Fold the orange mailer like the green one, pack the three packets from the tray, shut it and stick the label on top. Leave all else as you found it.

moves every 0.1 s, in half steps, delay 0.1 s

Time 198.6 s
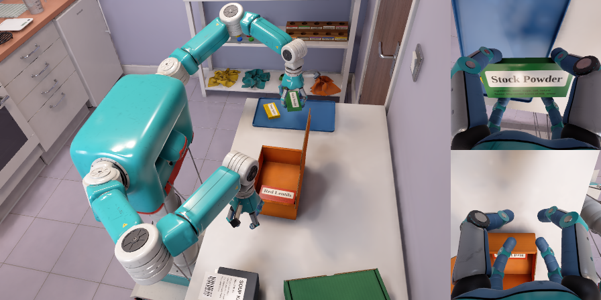C545 R495709388500600500451500587045t500471623i529500623m500529623r471500623e446656335 L543713521500600500578500437077t500549624i547500623m500458623r459500623e494649573

L451490408500438500500m501512498
L451492408500438500500m501512498e519476448
L451492408500436500500m502512498
L453492406500436500500m502512498
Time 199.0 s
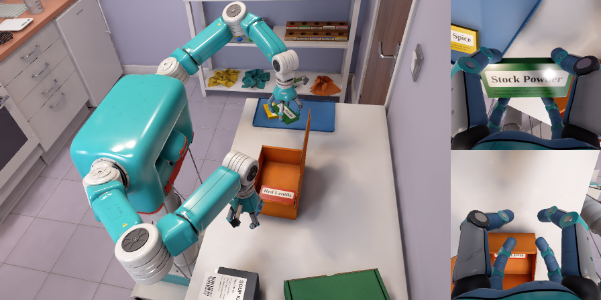C545 R495710388500600500451500587045t500471623i529500623m500529623r471500623e446656335 L533711500500600500598500479077t500549624i547500623m500458623r459500623e498644562

L457494408500440500500m502512498
L467496408500446500500m502512498
L477500407500454500500m502512498
L488504408500462500500m502512498
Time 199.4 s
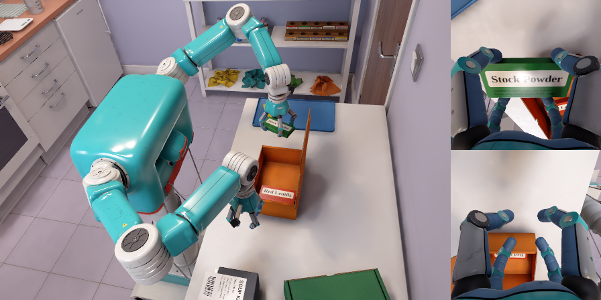C545 R495709388500600500451500587045t500471623i529500623m500529623r471500623e446656335 L527711483500600500599500515077t500549624i547500623m500458623r459500623e501641551

L497506409500468500500m502512498e512498412
L501506411500472500500m502512498
L502508412499474498500m502512498
L502508418499476498500m502512498
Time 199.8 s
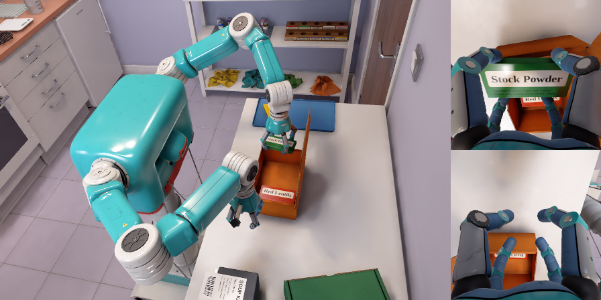C545 R495709388500600500451500587045t500471623i529500623m500529623r471500623e446656335 L526714460500600500592500540077t500549624i547500623m500458623r459500623e504642527

L500506432500480500500m502511498
L499502462500488500500m503511498
L498498488m503512498
Lm503511498
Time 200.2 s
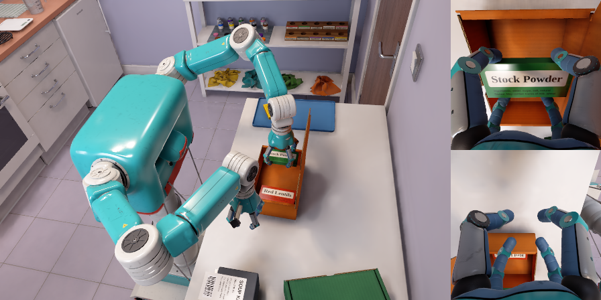C545 R495710388500600500451500587045t500471623i529500623m500529623r471500623e446656335 L527715451500600500587500549077t500549624i547500623m500458623r459500623e504644517

Lm503511499
Lm503511499
Lm503511498
L500496503m503512498
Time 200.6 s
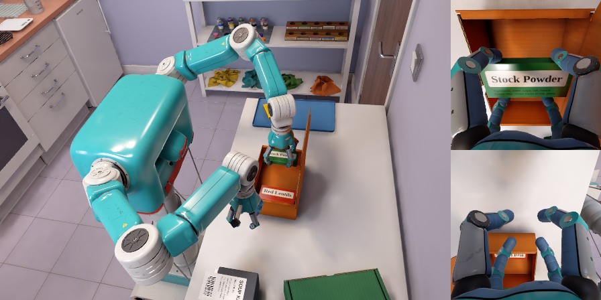C545 R495709388500600500451500587045t500471623i529500623m500529623r471500623e446656335 L527715451500600500587500549077t500549624i547500623m500458623r459500623e504644517

Lm503512498
L498496501i485501498m503511498
Lm503511498r509501498
Li485501498m503511498
Lm503511499r509501499
L500516500i486501499m503511499r509501499
L502552499i486501499m503511498r509501499
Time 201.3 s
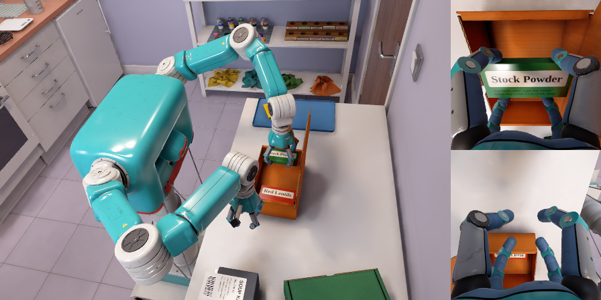C545 R495709388500600500451500587045t500471623i529500623m500529623r471500623e446656335 L527716451500600500587500549077t500549624i547500623m500458623r459500623e505645518

L502578499i485501499m503512498r509501499
L499582498m503512498r509501499
L498566501i485501498m503511498r509501499
L497544500i485501498m503511498r509501499
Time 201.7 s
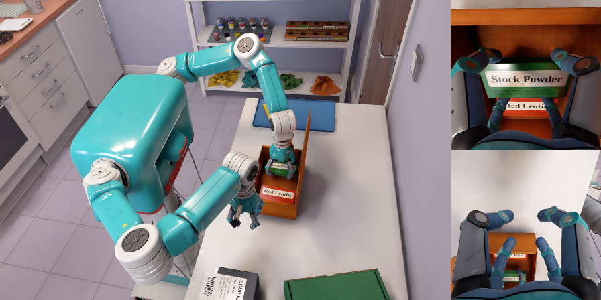C545 R495710388500600500451500587045t500471623i529500623m500529623r471500623e446656335 L527733451500600500587500549077t500549624i547500623m500458623r459500623e507653515

L498528501i485501498m503511498r509501499
L498520501i486501499m503511498r509501499
L497512500t500497500i493500500m502506500r504500500
Lt500501500i499500500m500500501r501500500
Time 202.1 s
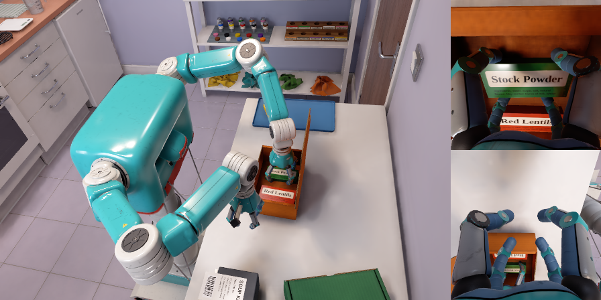C545 R495709388500600500451500587045t500471623i529500623m500529623r471500623e446656335 L527738451500600500587500549077t500549624i547500623m500458623r459500623e508656514

Lt500502500i501500500m500498500r498500500
Lt500503500i502500500m500497500r497500500
Lt500504500i503500500m500496500r496500500
Lt500507500i506500500m500489500r488500500
Li507500500m500487500r485500500
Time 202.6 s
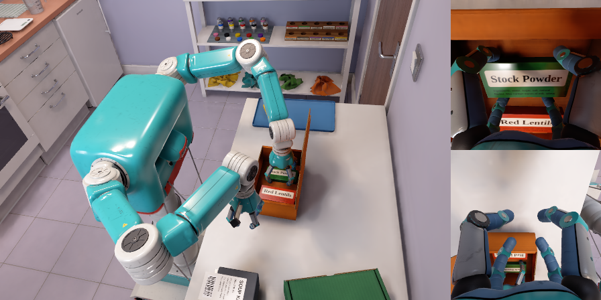C545 R495709388500600500451500587045t500471623i529500623m500529623r471500623e446656335 L527738451500600500587500549087t500554624i551500623m500454623r455500623e508656514

Lt500502500i504500500m500487499r485500500
Lt500498499m500494499r488500499
Li499500499m500500499r492500499
Lm500502500
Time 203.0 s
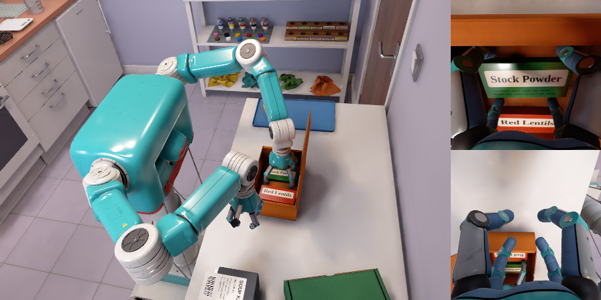C545 R495710388500600500451500587045t500471623i529500623m500529623r471500623e446656335 L527738451500600500587500549098t500555623i555500623m500443623r441500623e508656514

Li499500500m500502500r503500500
Lr505500500
Lr506500501
hold
Lr504500501
L498498501
hold
Lr503500501
L498476501
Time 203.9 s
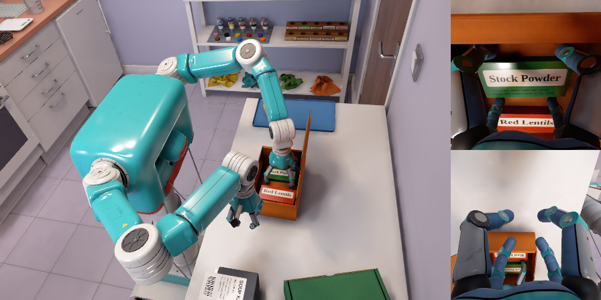C545 R495709388500600500451500587045t500471623i529500623m500529623r471500623e446656335 L527738451500600500587500549096t500555623i554500623m500445623r445500623e508656514

L498436501r503500501
L498404501r501500500
L499398506r499500500
L498416523500506500500
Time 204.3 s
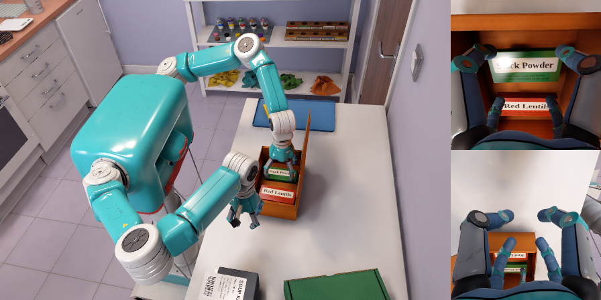C545 R495709388500600500451500587045t500471623i529500623m500529623r471500623e446656335 L527724451500600500587500549096t500555623i554500623m500445623r447500624e506648517

L497438547500514500500
L493460573500522500500
L493476595500528500500r499500499
L493486604500530500500e488484598
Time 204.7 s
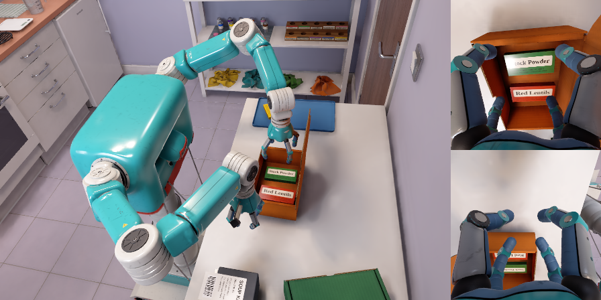C545 R495710388500600500451500587045t500471623i529500623m500529623r471500623e446656335 L527713463500600500593500538096t500555623i554500623m500445623r446500624e504642533

L493490604500532500500e483488598
L493492604500534500500
L495498606501534502500
L496502605501536502500
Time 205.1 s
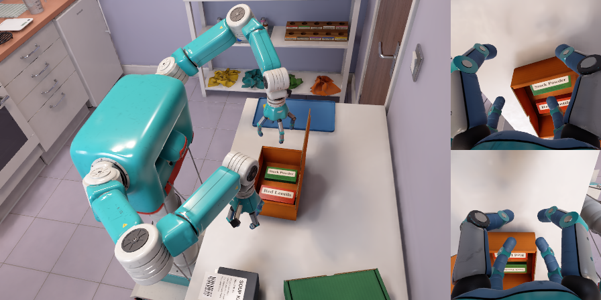C545 R495709388500600500451500587045t500471623i529500623m500529623r471500623e446656335 L526711483501600500599499517096t500555623i554500623m500445623r445500623e501640549

L499506605500538500500
L499508605500540500500
L499508605500540500500
L501508604500540500500e452516574
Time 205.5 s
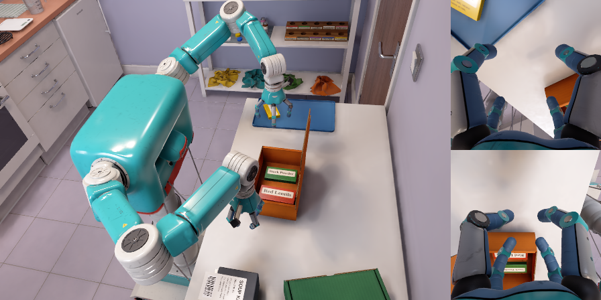C545 R495709388500600500451500587045t500471623i529500623m500529623r471500623e446656335 L525713509500600500599500485096t500555623i554500623m500445623r445500623e491645574

L501508604500540500500e447514568
L501508604500540500500e446516563
L501508604500540500500
L499506587500534500500
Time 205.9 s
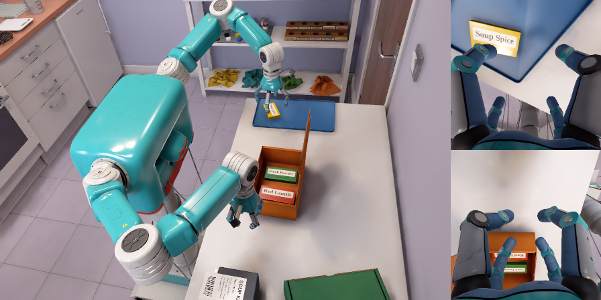C545 R495709388500600500451500587045t500471623i529500623m500529623r471500623e445656335 L526715531500600499590500457096t500555623i554500623m500445623r445500623e479648588

L499504558503522500500
L500500528503512500500
L501498510
hold
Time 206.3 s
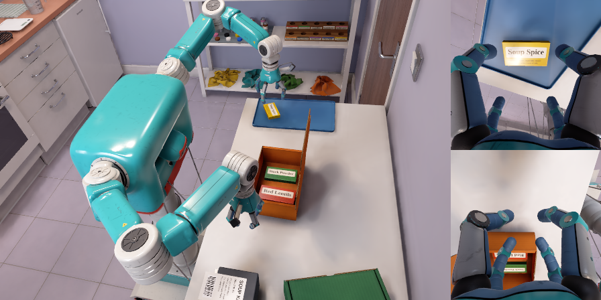C545 R495709388500600500451500587045t500471623i529500623m500529623r471500623e446656335 L526717543500600500583500444096t500555623i554500623m500445623r445500623e475650592

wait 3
L497498500
L499498498
L499498498
hold
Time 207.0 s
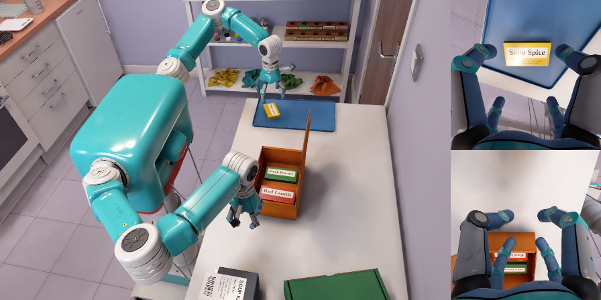C545 R495709388500600500451500587045t500471623i529500623m500529623r471500623e446656335 L526717542500600501583500444096t500555623i554500623m500445623r445500623e475650592

hold
L500542500
L500582500m500501500r501500500
L500582500
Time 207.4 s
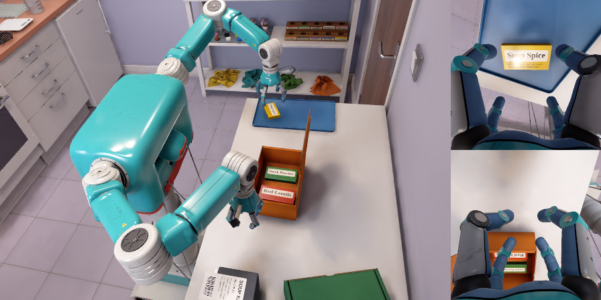C545 R495709388500600500451500587045t500471623i529500623m500529623r471500623e446656335 L526726542500600501583501444096t500555623i554500623m500445623r445500623e477652591

L500556500
L497536500499500498500
L497524500
L498522501
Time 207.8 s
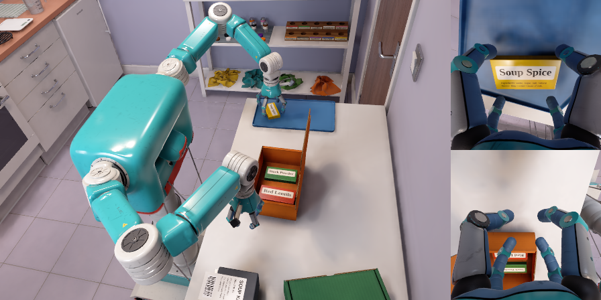C545 R495709388500600500451500587045t500471623i529500623m500529623r471500623e446656335 L526735542500600500583500444096t500555623i554500623m500445623r446500623e479655591

L498520501e508500494
L498510501
hold
hold
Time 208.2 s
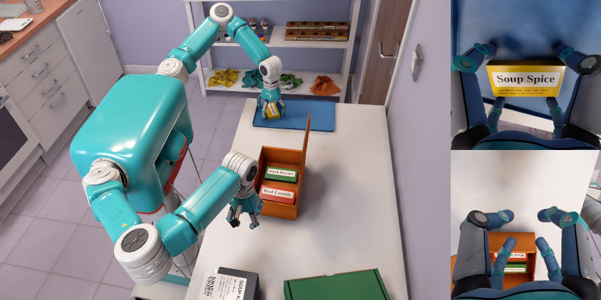C545 R495709388500600500451500587045t500471623i529500623m500529623r471500623e446656335 L526738542500600500583500444096t500555623i555500623m500445623r446500623e481655590

L498498501
L498496501t500496500i495500500m500505500r505500500
Lt500488500i488500500m500513500r513500500
Li488500500m500513500
Lt500491500i488500500m500513500r513500500
Lt500495500i488500500m500511500r510500500
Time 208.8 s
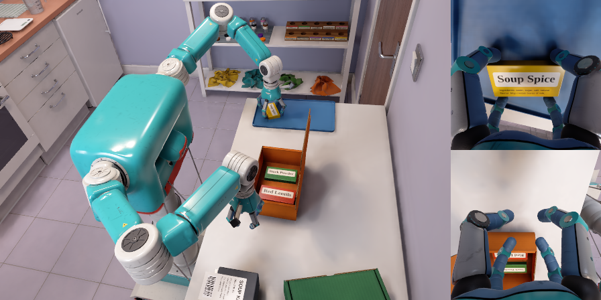C545 R495709388500600500451500587045t500471623i529500623m500529623r471500623e446656335 L526738542500600500583500444075t500544623i545500623m500456623r456500623e480655590

Lt500507500i498500500m500501500r501500500
Lt500503500i494500499m500505499r505500499
Lt500498500i489500498m500510498r510500498
Lt500493500i485500498m500514498r514500498
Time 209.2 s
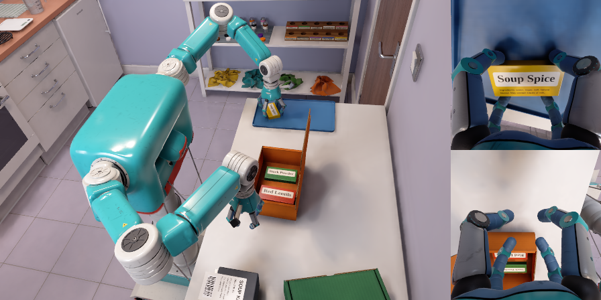C545 R495709388500600500451500587045t500471623i529500623m500529623r471500623e446656335 L526738542500600500583500444075t500548623i543500623m500459623r460500623e480655590

Lr512500498
Li485500498r510500498
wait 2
L499470498i486500498
L499442498
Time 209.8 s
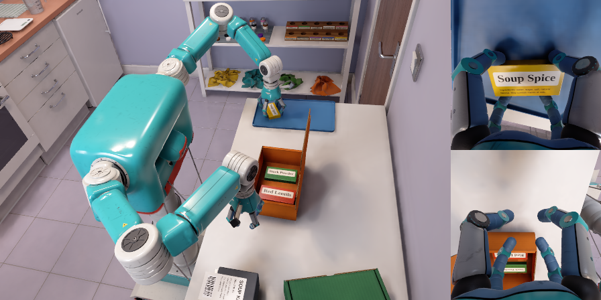C545 R495709388500600500451500587045t500471623i529500623m500529623r471500623e446656335 L526738542500600500583500444071t500546623i542500623m500461623r462500622e480655590

L499426493500498500500
L497422484500496500500
L499420467500490500500m501512498
L498426447500482500500m501512498
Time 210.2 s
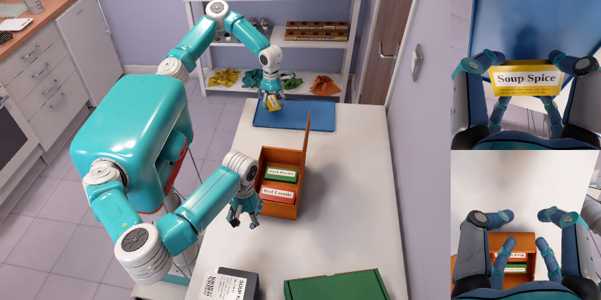C545 R495709388500600500451500587045t500471623i529500623m500529623r471500623e446656335 L526722540500600500584500446071t500546623i542500623m500461623r462500622e478650590

L498446426500474500500m501512498
L497470412500468500500m501512498e546476446
L496484402500462500500m501512498e551474434
L497490396500460500500m501512498e553478427
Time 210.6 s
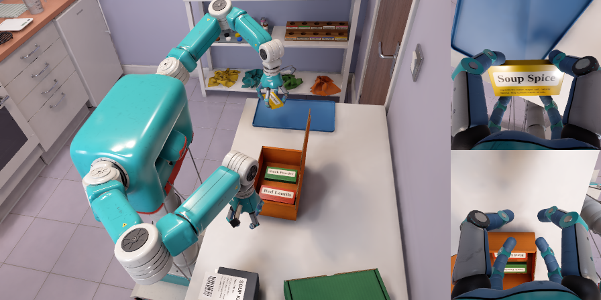C545 R495709388500600500451500587045t500471623i529500623m500529623r471500623e446656335 L526713523500600500594500465071t500546623i542500623m500461623r462500622e487645579

L497492396500458500500m501512498e551482421
L497492396500458500500m501512498e546484417
L495494397500460500500m501512498e540486414
L495494397500462500500m501512498e535488414
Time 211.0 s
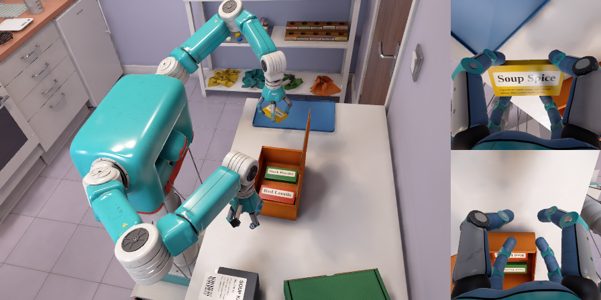C545 R495710388500600500451500587045t500471623i529500623m500529623r471500623e446656335 L526711500500600500600500495071t500546623i542500623m500461623r462500622e497641561

L495496400499466498500m501512498e528488412
L493498401499470498500m502512498e523494413
L493500407500476500500m502512498e519500414
L491502408500480500500m502512498
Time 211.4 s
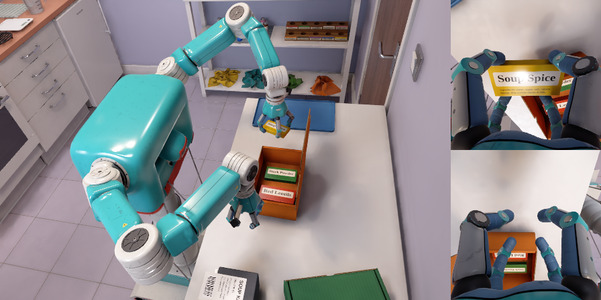C545 R495709388500600500451500587045t500471623i529500623m500529623r471500623e446656335 L525711478500600500598500519071t500546623i542500623m500461623r462500622e503640542

L490502410499482498500m502512498
L490504410499482498500m502512498
L491504411500484500500m502512498
L492504410500484500500m502512498
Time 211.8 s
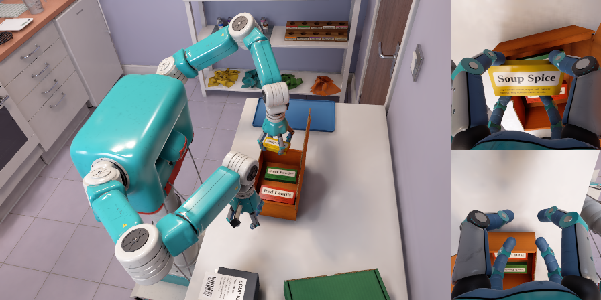C545 R495709388500600500451500587045t500471623i529500623m500529623r471500623e446656335 L523712460500600500595500531071t500546623i542500623m500461623r462500622e504641528

L491504408499484498500m502512498
L490504410499484498500m502512498
L489502412500484500500m502512498
L492502418500484500500m502512498
